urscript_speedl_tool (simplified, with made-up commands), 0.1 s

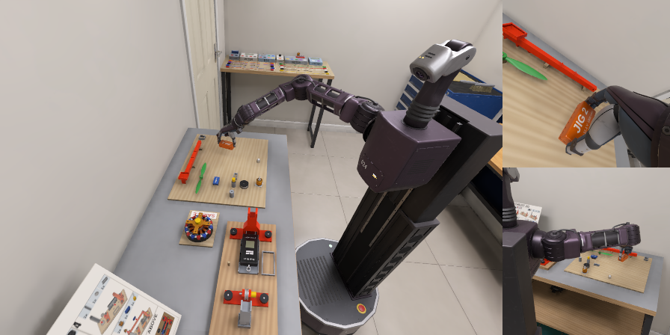R -91 677 938, 0 100 -1, -94 0 34, 67, tips 13 0 105, 20 80 107, 5 79 105, -8 34 48, -18 34 43. Base. Camera 1614, 3 66 75, 100 -4 0

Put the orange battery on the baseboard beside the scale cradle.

speedl(in_tool([0.001, 0.003, -0.131, 0.00, 0.00, 0.00]), a=5)
rq_move(88)
set_thumb([0.000, 0.000, 0.000])
set_index([0.000, 0.000, 0.000])
set_middle([0.000, 0.000, 0.000])
set_ring([0.000, 0.000, 0.000])
set_little([0.000, 0.000, 0.000])
set_base([0.000, 0.000, 0.00])
